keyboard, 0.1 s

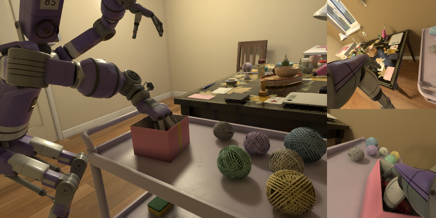R -13 298 668, 19 98 -6, 66 -17 -74, 63, tips 15 8 125, 24 86 126, 6 85 125, -10 40 65. L -68 -29 1043, 0 100 0, -100 0 -9, 96, tips 15 12 123, 21 -106 124, 4 -106 125, -13 -107 122. Camera 1041, -3 29 96, 100 9 0

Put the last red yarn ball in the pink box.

R> r12 z6 thumb 0 -5 0 index 0 6 0 middle 0 5 0
